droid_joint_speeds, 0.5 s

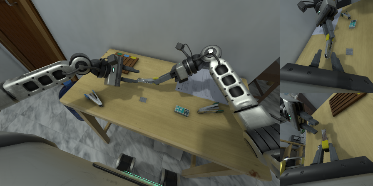R joints 48 10 -40 73 -93 85 -33, 464 52 59, -24 77 -58, 89 -7 -46, 18. L joints 19 61 -33 120 -99 38 -67, 443 148 78, 48 -72 -51, -80 -12 -59, 32. Torso joints 304. Base. Head 18 52. Camera 111 23 420, 58 18 -79, 30 -95 0

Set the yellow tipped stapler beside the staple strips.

[-0.21, 0.09, -0.02, 0.15, -0.11, -0.33, -0.94, 0.89, 0.60, -0.50, -0.28, -0.34, 0.00, 0.80, 0.70, 0.71, 0.000, 0.000, 0.000, 0.000, 0.00, 0.00]
